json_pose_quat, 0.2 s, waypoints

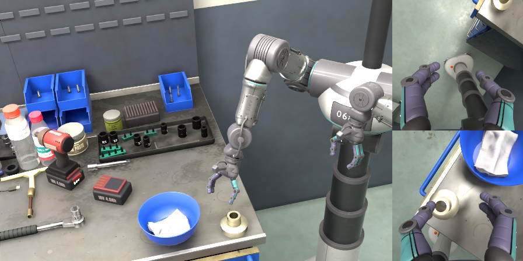R 412 -234 111, 46 -8 -88, -13 -99 3, 56, tips 0 -34 96, 8 33 97, -8 33 97. L 260 30 232, 22 -13 -97, -35 -94 5, 45, tips 0 29 96, 8 -27 97, -8 -28 97. Camera 1176 256 985, -66 -48 -58, -55 83 -7
{"right": {"position": [0.412, -0.234, 0.111], "rotation": [0.028, 0.968, -0.059, 0.241], "gripper": 0.056, "thumb": [0.000, -0.034, 0.096], "index": [0.008, 0.033, 0.097], "middle": [-0.008, 0.033, 0.097]}, "left": {"position": [0.260, 0.030, 0.232], "rotation": [0.046, 0.976, -0.173, 0.123], "gripper": 0.045, "thumb": [0.000, 0.029, 0.096], "index": [0.008, -0.027, 0.097], "middle": [-0.008, -0.028, 0.097]}}

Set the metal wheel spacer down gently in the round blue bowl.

{"right": {"position": [0.392, -0.204, 0.090], "rotation": [0.010, 0.970, -0.025, 0.242]}, "left": {"middle": [-0.008, -0.029, 0.097]}}
